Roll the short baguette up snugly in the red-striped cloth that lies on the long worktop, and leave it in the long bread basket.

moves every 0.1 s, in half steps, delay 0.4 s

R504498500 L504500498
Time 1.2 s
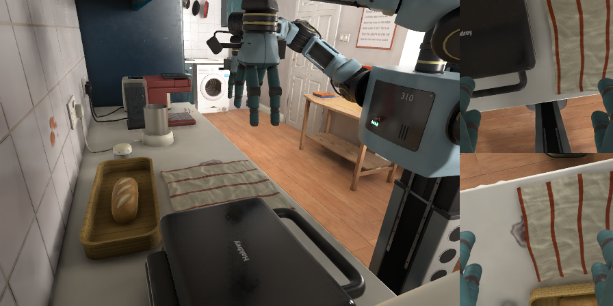C524 R506548468500600500520500402111t519434631i519566631m481566631r481434631e562500521 L511533377500600500480500598112t519566631i519434631m481434631r481566631e581493348

hold
R502496506500502502500
R501492516502504502500
R502488530502508504500e514492509
R502484546502512506500e525488515
R505480560502516506500e533488522 L504498500
R506478574502520508500e542490530
R510476584502524508500e548490534
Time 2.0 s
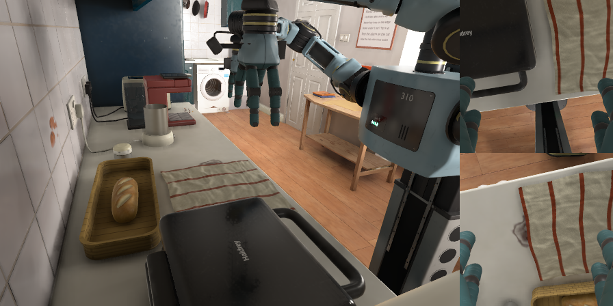C524 R506547470499600500518501402111t519434631i519566631m481566631r481434631e563500522 L511533377500600500480500598112t519566631i519434631m481434631r481566631e581493348

R515476593500526508500e554494537
R521478599498528506500e560500541
R527484603494528506500e566506545
R535492602492530504500e569516549
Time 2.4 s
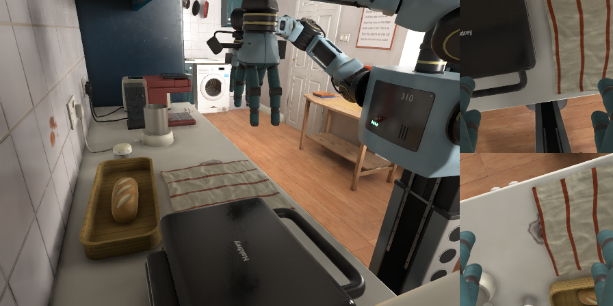C524 R507544484495600502506502400111t519434631i519566631m481566631r481434631e570499527 L511533377500600500480500598112t519566631i519434631m481434631r481566631e581493348

R541502596488528503500e569526549
R544512588484528501500e565538549
R546524572480524499500e560550547
R545536554476520497500e552560543
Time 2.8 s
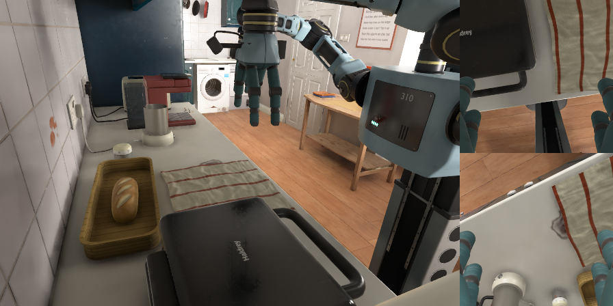C524 R510542499491600499492499400111t519434631i519566631m481566631r481434631e581500536 L511533377500600500480500598112t519566631i519434631m481434631r481566631e581493348

R542546532474512495500e542570540 L502500498
R536552508472506495500e530576535
R531554482472498493500e513578527
R526554457472492493500e497580520
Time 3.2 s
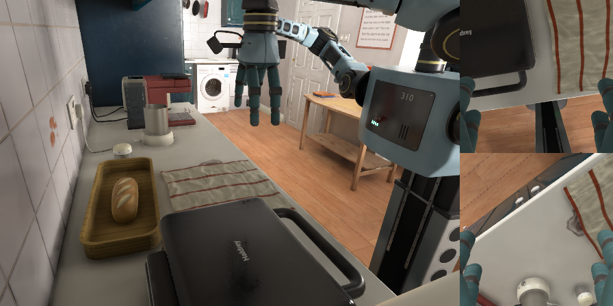C524 R517545512490599489477487403111t519434631i519566631m481566631r481434631e592508544 L511533377500600500480500598112t519566631i519434631m481434631r481566631e581493348

R521548435474484493500e477582513
R516540415478478495500e464576508
R513530401482470497500e450566501
R515522391486466499500
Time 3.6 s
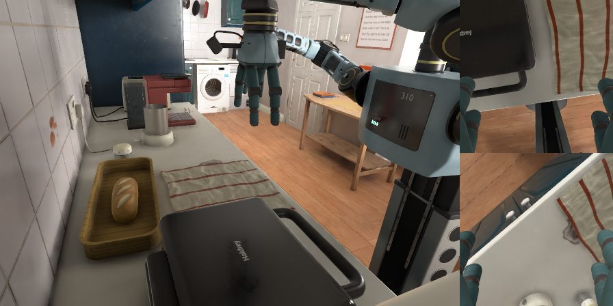C524 R522554511493596472476471407111t519434631i519566631m481566631r481434631e596521549 L511533377500600500480500598112t519566631i519434631m481434631r481566631e581493348

R516512389492464500500e435540485
R521504391498462502500e433522479 Le498500500
R525498399504462504500e433504475 Le498502500
R527494407510462505500e436488471
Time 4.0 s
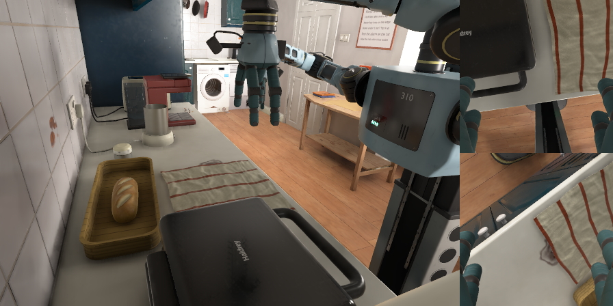C524 R524560493501592460491461409111t519434631i519566631m481566631r481434631e590532550 L511533377500600500480500598112t519566631i519434631m481434631r481566631e581493348

R530492416516464507500e438474469
R529492432520468507500e448460471
R527492447522472509500e457456472
R526492461524476509500e467452476
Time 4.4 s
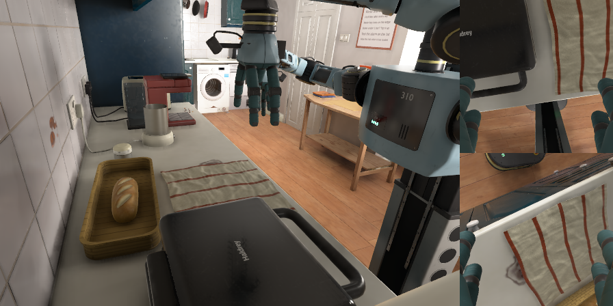C524 R528560477507593464512463408111t519434631i519566631m481566631r481434631e579534546 L511533377500600500480500598112t519566631i519434631m481434631r481566631e581493348

R523494473525480511500e475448475
R521496483525484511500e485446479
R518496491522488509500e491448480
R514494499522492509500e495452482
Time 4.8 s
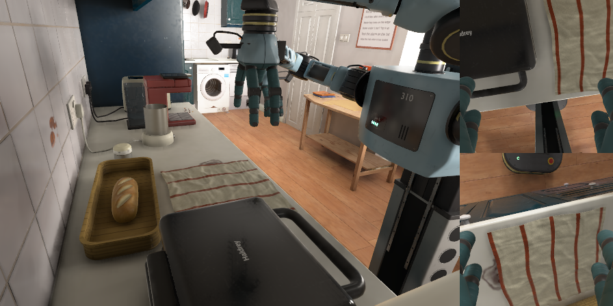C524 R531560469508597476526475407111t519434631i519566631m481566631r481434631e571527542 L511533377500600500480500598112t519566631i519434631m481434631r481566631e581493348

R510494503520494507500e497458484
R508494506516496507500e501464488
R508496506514496505500e501472490
R506496504510498503500e502478492
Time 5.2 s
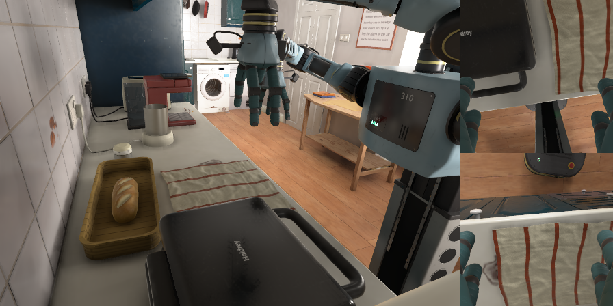C524 R534559468504599490535489407111t519434631i519566631m481566631r481434631e569519538 L511533377500600500480500598112t519566631i519434631m481434631r481566631e581493348

R504498502
R504498500502500502500
hold
hold
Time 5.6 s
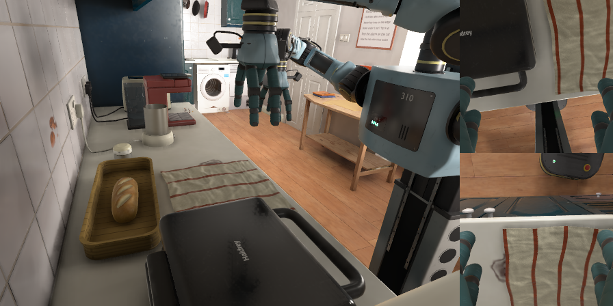C524 R535559469501600499537499407111t519434631i519566631m481566631r481434631e570514537 L511533377500600500480500598112t519566631i519434631m481434631r481566631e581493348

hold
hold
hold
R504498498
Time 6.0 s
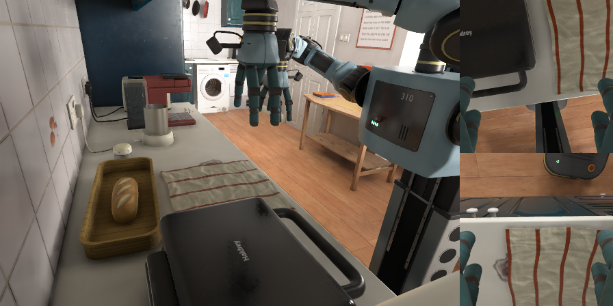C524 R535559469500600500537500407111t519434631i519566631m481566631r481434631e570513537 L511533377500600500480500598112t519566631i519434631m481434631r481566631e581493348

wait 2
B500499503
B500495510
B500489522
B500484534
B501479546
B501474555
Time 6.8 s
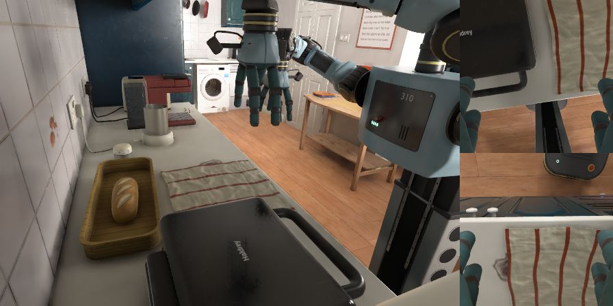C524 R535558468500600500538500408111t519434631i519566631m481566631r481434631e569513537 L512533376500600500479500598112t519566631i519434631m481434631r481566631e581493348

B502469564
B502466571
B503464576
B502463580
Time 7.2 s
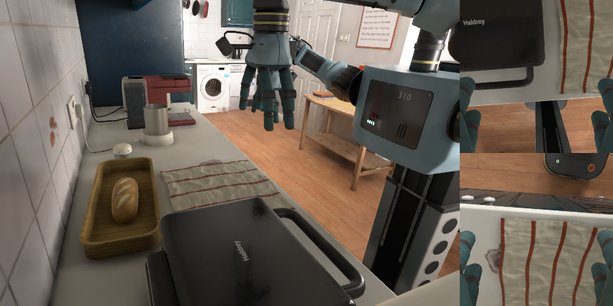C524 R528558463500600500551500414111t519434631i519566631m481566631r481434631e554513536 L518533368500600500465500594112t519566631i519434631m481434631r481566631e589493350

B503462582
B503462582
B503462579
B502464576
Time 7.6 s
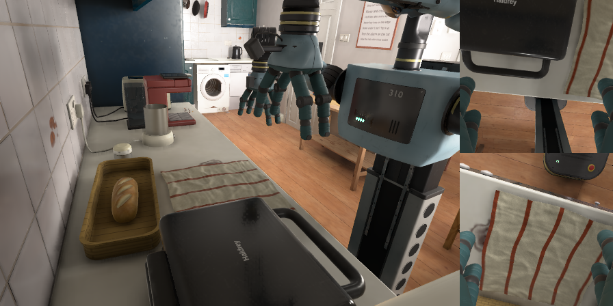C524 R518559453500600500569500428111t519434631i519566631m481566631r481434631e528513530 L529533359500600500445500583112t519566631i519434631m481434631r481566631e603493356

B502467570
B501471563
B501474554
B501479545
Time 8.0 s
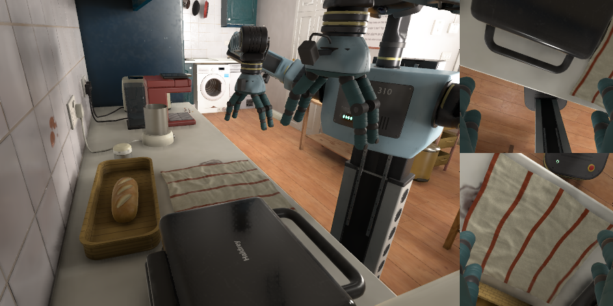C524 R511559442500600500582500443111t519434631i519566631m481566631r481434631e503513517 L541533352500600500429500571112t519566631i519434631m481434631r481566631e616493366

B501484534
B500490522
B500495510
hold
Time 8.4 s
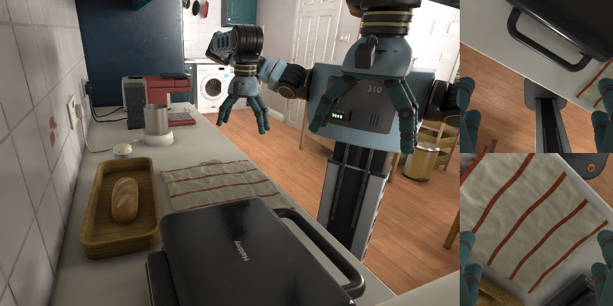C524 R508558432500600500590500457111t519434631i519566631m481566631r481434631e488513505 L552533348500600500419500558112t519566631i519434631m481434631r481566631e623493374

hold
hold
hold
hold
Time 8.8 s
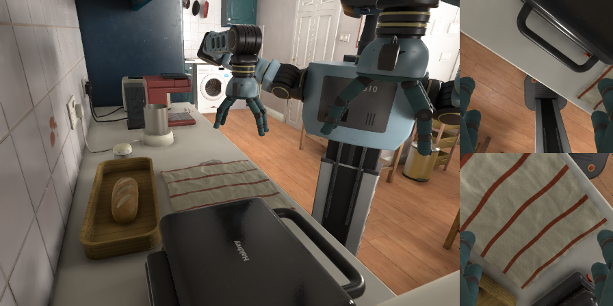C524 R507558430500600500592500461111t519434631i519566631m481566631r481434631e484513502 L555533348500600500416500555112t519566631i519434631m481434631r481566631e625493376

R476506494501490501500t500502501i500497501m500497501r500503501 L518510519t500497501i500505502m500505502r500495502
R451512486500482503500t500508503i500488504m500488504r500512504 L533520535t500487504i500519505m500519505r500481505
R430516480502474504500t500505502i500492503m500492503r500508503 L546530547t500495500i500504500m500504500r500496500
R424518477500472506500t500514503i500478504m500478504r500522504 L551532551t500493499i500506498m500506498r500494498
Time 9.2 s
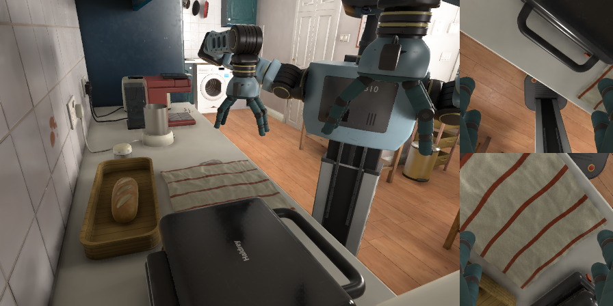C524 R507559430500600500592500461111t519434631i519566631m481566631r481434631e484513502 L555533348500600500417500555112t519566631i519434631m481434631r481566631e625493376

R421518477500472506500t500500499i500499500m500499500r500501500 L549534553t500498500i500504500m500504500r500496500
R419520476500472506500t500509502i500484502m500484502r500516502 L549534553t500500499i500499498m500499498r500501498
R419518476500470506500t500494498i500509497m500509497r500491497 L548534554501498499500t500498499i500501499m500501499r500499499e555492501
R419520476500470506500t500506500i500491500m500491500r500509500 L549532553t500493498i500506498m500506498r500494498
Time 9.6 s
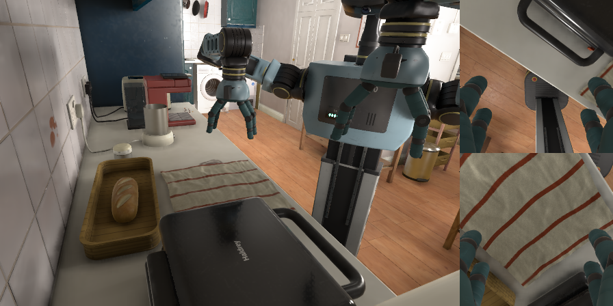C524 R496561426499600501597501474090t519445634i519551635m481551635r481449635e483515501 L561538355500600500417500555097t519557632i519444632m481444632r481556632e634491375

R421518477500470506500t500495496i500511495m500511495r500489495 L549532553t500496500i500501500m500501500r500499500
R421518477499472507500t500498497i500507496m500507496r500493496 L549532553t500491501i500515501m500515501r500485501
R421518477499472507500t500496499i500507498m500507498r500493498 L549532553t500496500i500504500m500504500r500496500
R419518476497472506500t500510501i500486501m500486501r500514501e499498472 L549534553t500491499i500508499m500508499r500492499
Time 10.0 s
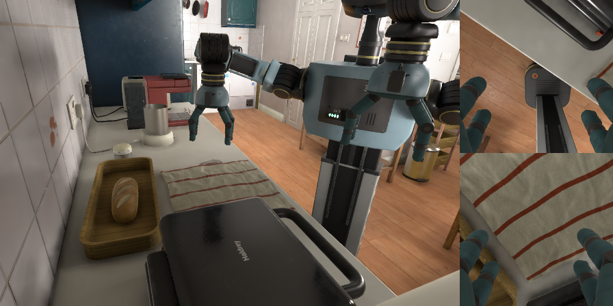C524 R482565422497600501599503490087t519446634i519549635m481549635r481451635e482517498 L569544363500600500416500554088t519552631i519448631m481448631r481552631e644490375

R419518476497470506500t500505501i500494501m500494501r500506501 L548534551500498500500t500498499i500502499m500502499r500497499
R419518476497470506500t500514501i500480501m500480501r500520501 L547534553t500488500i500519499m500519499r500481499e540502506
R419518476499470507500t500500499i500501499m500501499r500499499 L547532553t500495500i500504500m500504500r500496500e540502506
R419518476499472507500t500509500i500488499m500488499r500512499 L548532554t500495500i500504500m500504500r500496500e538510499
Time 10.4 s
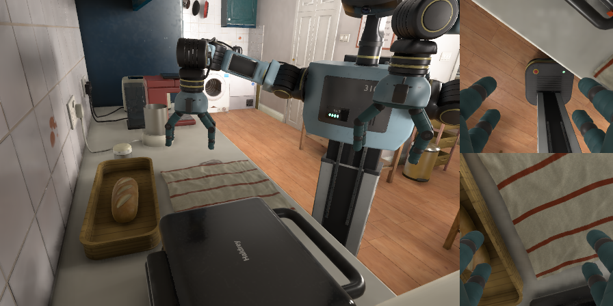C524 R468568418495600500600505506086t519447632i519550633m481550633r481450633e482517495 L577549372500600500416500554073t519544631i519455632m481455632r481545632e653490375

R419518476499472507500t500494499i500510498m500510498r500490498 L549532553t500495500i500502500m500502500r500498500
R424516477497472506500t500495499 L546532550t500494499i500511498m500511498r500489498
R447512484 L534522534t500485497i500526494m500526494r500474494
Ri500506499m500506499 L519512520t500494499i500509498m500509498r500491498
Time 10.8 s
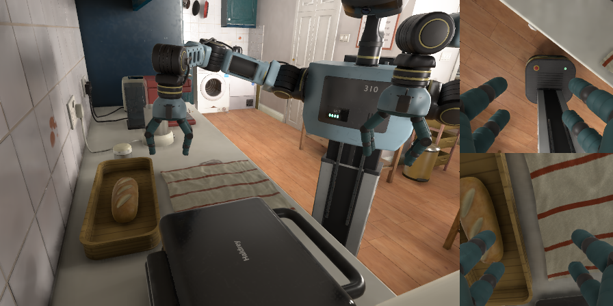C524 R455571414493600499597507523070t519455632i519541633m481541633r481459633e481517489 L584555381500600499416500554059t519538631i519463632m481463632r481537631e660491376

R491500498497496503500 Lt500502501i500494501m500494501r500506501
hold
Lr500510502
R503498500
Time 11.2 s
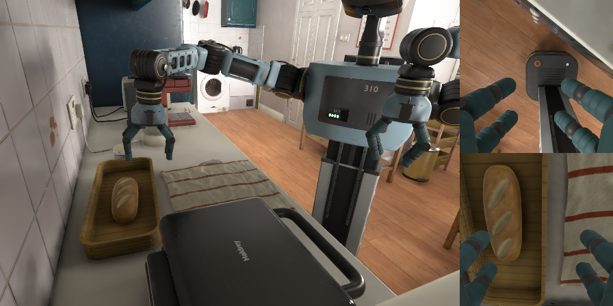C524 R446574412492600497594509533086t519448631i519551632m481551632r481449632e481519484 L589558386500600499416500554030t519526629i519480628m481480628r481520628e664493375

hold
hold
L504498501
hold
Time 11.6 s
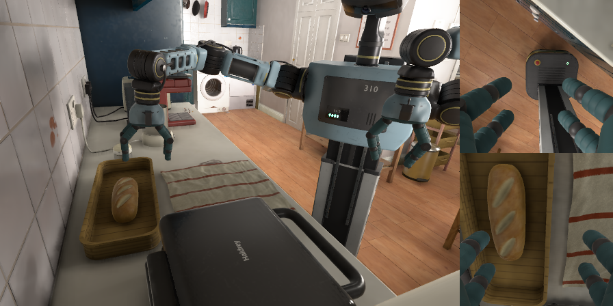C524 R446574411491600496594510533087t519448631i519552631m481552631r481449632e481519484 L589559386500600500416500554049t519533631i519468631m481468631r481532631e664493375

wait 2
R486514495
R467532492
R453546487500502500500
R447552487
R447552487
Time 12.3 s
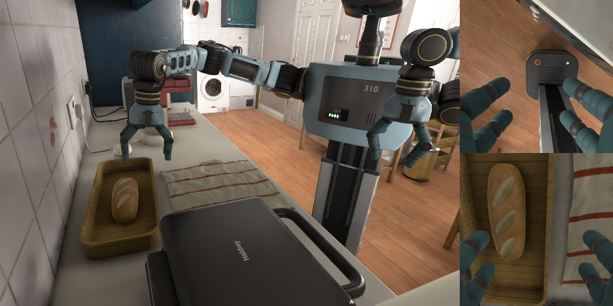C524 R445574411491600496594510533087t519448631i519552631m481552631r481449632e481519484 L590558386500600500416500554049t519533631i519468631m481468631r481532631e665493375

R450548490500502503500
R466532493
hold
R496504499
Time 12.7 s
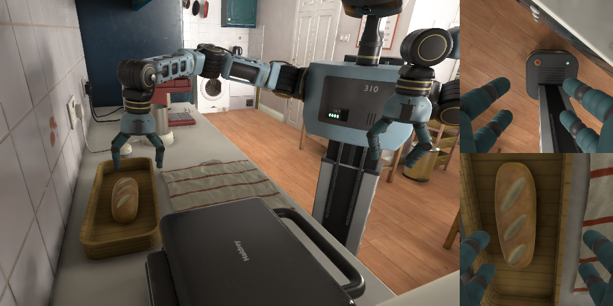C524 R437582409492600497594509532087t519448631i519552631m481552631r481449632e481523476 L589558386500600500416500554049t519533631i519468631m481468631r481532631e665493375

hold
hold
hold
R497518497
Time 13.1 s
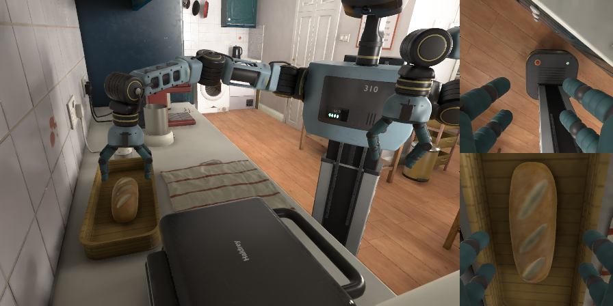C524 R432586408491600497594510532087t519448631i519552631m481552631r481449632e482525472 L589558386500600500416500554049t519533631i519468631m481468631r481532631e665493375

R493538493500502500500i500499500m500499500
R491550492t500504501i500493501m500493501r500506501
R493552493t500499500i500501500m500501500r500499500
R496548496t500503500i500495500m500495500r500505500
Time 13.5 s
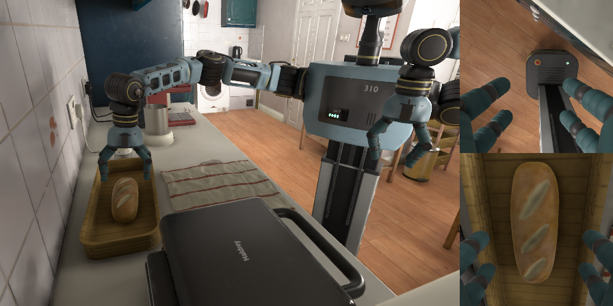C524 R432587408490599497594510532087t519448631i519552631m481552631r481449632e482526472 L589558386500600500416500554049t519533631i519468631m481468631r481532631e665493375

R499544499i500499499m500499499r500501499
R501538501t500502500i500497500m500497500r500502500
R501534501t500501500i500500499m500500499r500500499
R501522501t500503500i500495500m500495500r500504500
